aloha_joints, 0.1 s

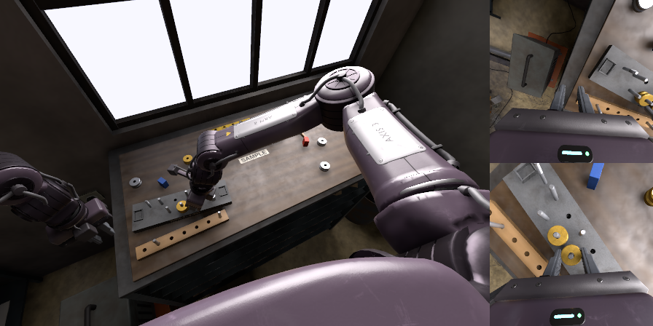R joints 90 18 -116 96 -45 -9 -74, 472 35 54, 17 29 -94, 86 -50 0, 37. L joints 101 62 -116 112 -73 -1 -18, 422 289 106, 0 -1 -100, 41 -91 0, 23. Torso joints 836. Base. Camera 128 -22 660, 58 -20 -79, -32 -95 0
[1.756, 1.087, -2.022, 1.956, -1.269, -0.024, -0.307, 0.21, 1.570, 0.310, -2.021, 1.677, -0.791, -0.154, -1.293, 0.34, 0.836, 0.000, 0.000, 0.000]

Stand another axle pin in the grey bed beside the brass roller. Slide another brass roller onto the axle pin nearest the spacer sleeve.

[1.756, 1.087, -2.022, 1.956, -1.269, -0.025, -0.306, 0.21, 1.565, 0.311, -2.023, 1.677, -0.786, -0.158, -1.296, 0.25, 0.836, 0.000, 0.000, 0.000]
